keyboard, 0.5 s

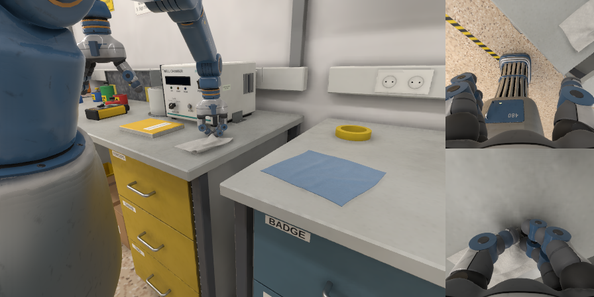R -43 234 805, 0 100 2, 98 0 18, 1, tips 0 -12 114, 15 11 116, -16 10 115. L -288 53 614, 0 100 0, 100 0 9, 115, tips 0 72 116, 15 -71 117, -15 -71 117. Camera 1135, -1 35 94, 100 4 0

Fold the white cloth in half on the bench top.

R> r1 w1 i1 l3 z4
